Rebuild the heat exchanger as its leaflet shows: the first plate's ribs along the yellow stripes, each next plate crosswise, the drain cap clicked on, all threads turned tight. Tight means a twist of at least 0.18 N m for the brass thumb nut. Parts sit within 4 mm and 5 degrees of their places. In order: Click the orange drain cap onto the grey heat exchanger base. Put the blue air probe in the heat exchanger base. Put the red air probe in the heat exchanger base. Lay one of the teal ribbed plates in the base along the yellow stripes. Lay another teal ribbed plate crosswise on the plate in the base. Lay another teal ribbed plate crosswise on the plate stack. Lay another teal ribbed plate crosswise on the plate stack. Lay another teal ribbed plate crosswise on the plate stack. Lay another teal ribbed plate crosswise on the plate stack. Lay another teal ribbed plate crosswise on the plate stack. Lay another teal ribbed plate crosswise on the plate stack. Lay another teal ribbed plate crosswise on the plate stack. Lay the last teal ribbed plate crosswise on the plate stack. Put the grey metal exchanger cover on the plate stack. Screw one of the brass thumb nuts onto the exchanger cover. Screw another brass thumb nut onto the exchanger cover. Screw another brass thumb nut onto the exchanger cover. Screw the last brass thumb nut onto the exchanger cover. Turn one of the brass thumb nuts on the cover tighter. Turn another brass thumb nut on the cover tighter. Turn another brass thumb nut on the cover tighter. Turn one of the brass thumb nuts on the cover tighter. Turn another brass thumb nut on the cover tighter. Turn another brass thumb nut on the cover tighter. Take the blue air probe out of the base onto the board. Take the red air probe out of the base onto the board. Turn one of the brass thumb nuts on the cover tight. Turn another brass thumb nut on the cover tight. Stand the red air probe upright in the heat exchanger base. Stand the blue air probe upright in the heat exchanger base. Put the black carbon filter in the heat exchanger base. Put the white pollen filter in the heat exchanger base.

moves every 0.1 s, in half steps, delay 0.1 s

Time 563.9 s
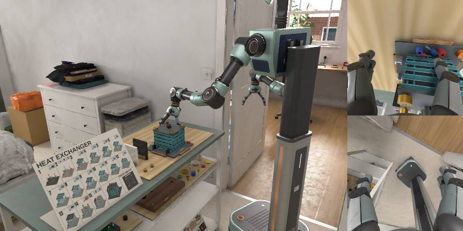C520 R646659748500600499599500487126t500420643i512578644m488579644e685619682 L488668658477597488580512441126t500573646i512428647m488426647e550603602

L490514506
L490512506
L491512504t500499500
L493510505
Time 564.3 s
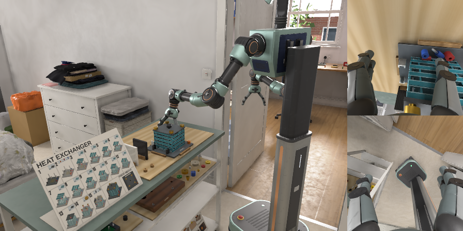C520 R646659748500600499599500487126t500420643i512578644m488579644e685619682 L485671660477596487580511442126t500576646i512427647m488426647e550604606

L497506503
hold
hold
hold
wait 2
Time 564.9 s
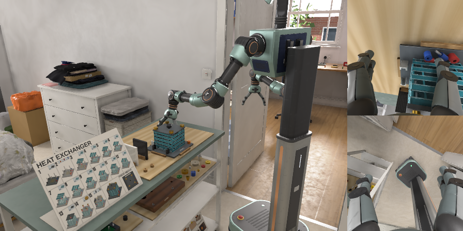C520 R646659748500600499599500487126t500420643i512578644m488579644e685619682 L484673660477596487580512442126t500575646i512427647m488426647e550605608

L500498498
hold
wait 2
L502502498500500502500
L502508498
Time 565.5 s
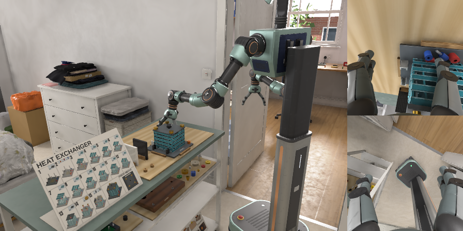C520 R646659748500600499599500487126t500420643i512578644m488579644e685619682 L484673660477596487580512442126t500575646i512427647m488426647e550605608

L502512500
L502510500
L502510498
L502508498
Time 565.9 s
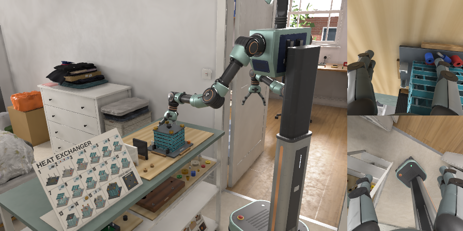C520 R646659748500600499599500487126t500420643i512578644m488579644e685619682 L484676660476596487580512442126t500575646i512427647m488426647e551605610

L504504501
L504502501
L503502503
L505502503
